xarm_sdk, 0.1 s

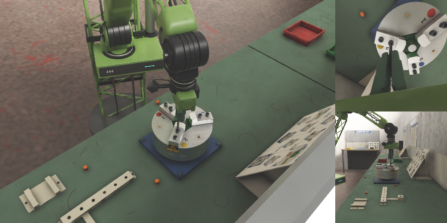R 831 97 190, 0 0 -100, -100 3 0, 5. Base. Camera 1393 -103 838, -67 19 -72, 25 97 2
arm.set_servo_cartesian([831.0, 96.7, 190.1, -179.9, -0.1, -91.6])
arm.set_gripper_position(44)
base.move(0.0, 0.0, 0.0)

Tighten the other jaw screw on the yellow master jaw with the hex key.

arm.set_servo_cartesian([832.0, 96.5, 190.0, -179.9, -0.1, -112.1])
arm.set_gripper_position(0)
base.move(0.1, -0.1, 0.0)
